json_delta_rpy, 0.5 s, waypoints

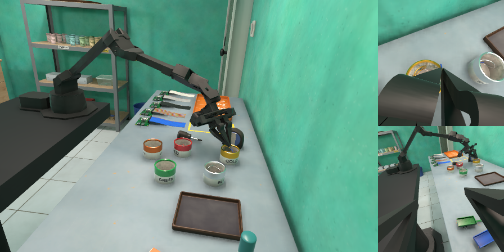R 307 -283 221, 14 95 -29, 99 -12 9, 66. L 701 254 70, 47 -48 -74, -72 -70 0, 1. Camera 624 -410 407, -6 91 -40, 99 10 7

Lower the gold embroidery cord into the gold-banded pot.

{"right": {"position": {"x": -0.1, "y": 0.1, "z": 0.2}, "rotation": {"roll": 0.0, "pitch": -0.1, "yaw": -0.1}}, "left": {"position": {"x": -1.5, "y": 0.6, "z": -11.9}, "rotation": {"roll": -0.9, "pitch": -1.1, "yaw": -0.2}, "grip": 0.00}}
